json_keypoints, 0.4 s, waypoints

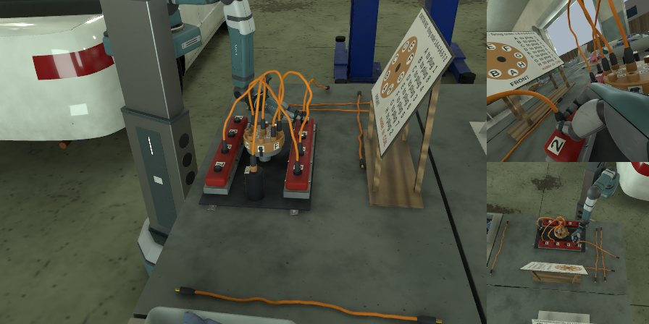R 42 -580 938, 51 -77 -40, -82 -57 6, 2, tips 17 34 124, 16 58 125, 7 45 63. Base. Camera -1193 -1202 1660, 68 49 -55, 54 -84 -7
{"arm": {"points": [-18.5, -488.3, 985.3, 51.4, -573.8, 937.1, 33.0, -586.6, 938.3], "thumb": [17.4, 34.3, 123.7], "index": [16.0, 58.0, 125.0], "middle": [6.5, 45.5, 62.7]}, "base": [0.0, 0.0, 0.000]}

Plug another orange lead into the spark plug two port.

{"arm": {"points": [-17.1, -487.5, 979.5, 51.8, -573.1, 930.3, 35.4, -584.6, 931.3], "thumb": [19.1, 59.8, 112.7], "index": [21.1, 32.0, 111.9]}}
